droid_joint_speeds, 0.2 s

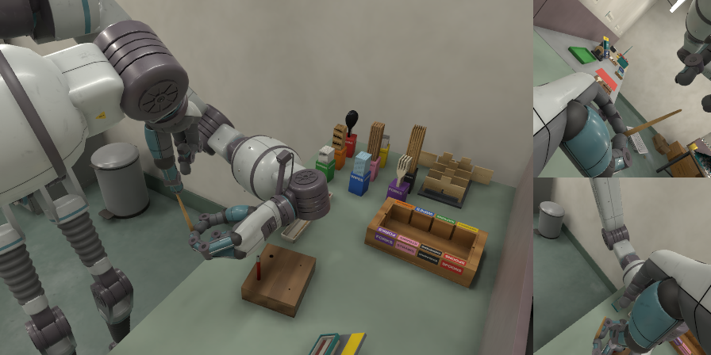R joints 98 24 -82 106 112 -70 -47, 501 138 325, 0 0 -100, -58 82 0, 16, tips 21 33 153, 23 84 155, 8 54 93. L joints 30 32 -15 94 117 -89 4, 508 136 189, -75 -64 -17, -65 76 -1, 0, tips 24 -45 133, 28 -67 135, 8 -55 79. Torso joints 533. Camera 976 -158 706, -56 59 -58, 73 68 0

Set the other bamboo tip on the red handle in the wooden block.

[0.00, 0.00, 0.00, 0.00, 0.00, 0.00, 0.00, 0.86, 0.000, 0.000, 0.000, 0.000, 0.000, 0.000, 0.000, 0.000, 0.000, -0.13, -0.11, 0.02, -0.17, 0.26, -0.03, 0.07, 1.00, 0.000, 0.000, 0.000, 0.000, 0.000, 0.000, 0.000, 0.000, 0.000, 0.000]
